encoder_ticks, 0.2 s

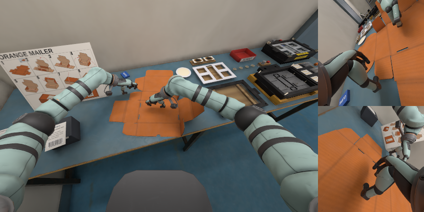R joints 64 30 -56 84 93 -67 -5, 509 20 33, 0 0 -100, 18 98 0, 32, tips 13 9 91, 13 69 91, 5 37 63. L joints 56 45 -42 70 107 -61 -27, 618 174 41, 7 -12 -99, -49 86 -14, 29, tips 13 -11 92, 13 -68 93, 5 -37 62. Torso joints 204. Base. Head 0 46. Camera 164 1 552, 56 0 -83, 0 -100 0
2773,2387,1405,3009,3100,1282,1989,32,13,9,91,13,69,91,5,37,63,2689,2556,1569,2850,3267,1356,1738,29,13,-11,92,13,-68,93,5,-37,62,204,0,0,2048,2049,2569

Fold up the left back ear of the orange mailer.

2745,2364,1399,2968,3075,1313,1942,31,13,9,91,12,69,91,5,37,62,2685,2550,1569,2843,3264,1360,1729,31,13,-10,91,13,-70,92,5,-37,62,204,0,0,2048,2050,2568
